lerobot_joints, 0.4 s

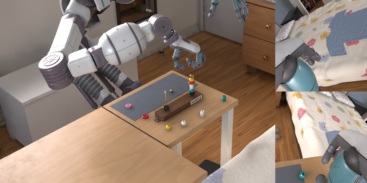R joints 94 70 -48 124 74 -70 21, 665 -273 103, 1 0 -100, 87 49 0, 15, tips 24 33 133, 26 83 135, 9 54 93. L joints 134 25 -75 105 65 -98 75, 745 -51 268, 0 0 -100, -100 0 0, 119, tips 22 14 152, 30 -130 154, 6 -130 154. Torso joints 288. Camera 1356 -1842 1058, -44 73 -52, 87 48 -7
{"right_j1.pos": 93.7, "right_j2.pos": 70.0, "right_j3.pos": -48.4, "right_j4.pos": 124.1, "right_j5.pos": 74.2, "right_j6.pos": -70.0, "right_j7.pos": 20.8, "right_grip.pos": 13, "right_thumb_x.pos": 24.2, "right_thumb_y.pos": 32.9, "right_thumb_z.pos": 133.0, "right_index_x.pos": 25.8, "right_index_y.pos": 83.2, "right_index_z.pos": 134.8, "right_middle_x.pos": 8.8, "right_middle_y.pos": 54.0, "right_middle_z.pos": 92.7, "left_j1.pos": 133.8, "left_j2.pos": 25.3, "left_j3.pos": -75.0, "left_j4.pos": 105.2, "left_j5.pos": 65.1, "left_j6.pos": -98.1, "left_j7.pos": 74.7, "left_grip.pos": 100, "left_thumb_x.pos": 21.5, "left_thumb_y.pos": 13.5, "left_thumb_z.pos": 151.9, "left_index_x.pos": 29.9, "left_index_y.pos": -129.7, "left_index_z.pos": 153.6, "left_middle_x.pos": 5.8, "left_middle_y.pos": -130.2, "left_middle_z.pos": 154.5, "t1.pos": 288.0}

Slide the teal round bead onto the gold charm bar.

{"right_j1.pos": 88.7, "right_j2.pos": 67.9, "right_j3.pos": -50.7, "right_j4.pos": 124.6, "right_j5.pos": 67.2, "right_j6.pos": -66.4, "right_j7.pos": 23.3, "right_grip.pos": 13, "right_thumb_x.pos": 24.3, "right_thumb_y.pos": 32.9, "right_thumb_z.pos": 133.0, "right_index_x.pos": 25.8, "right_index_y.pos": 83.0, "right_index_z.pos": 134.7, "right_middle_x.pos": 8.8, "right_middle_y.pos": 54.1, "right_middle_z.pos": 92.1, "left_j1.pos": 133.7, "left_j2.pos": 25.3, "left_j3.pos": -75.0, "left_j4.pos": 105.2, "left_j5.pos": 65.1, "left_j6.pos": -98.1, "left_j7.pos": 74.7, "left_grip.pos": 100, "left_thumb_x.pos": 21.5, "left_thumb_y.pos": 13.5, "left_thumb_z.pos": 151.9, "left_index_x.pos": 29.9, "left_index_y.pos": -129.7, "left_index_z.pos": 153.6, "left_middle_x.pos": 5.8, "left_middle_y.pos": -130.2, "left_middle_z.pos": 154.5, "t1.pos": 288.0}
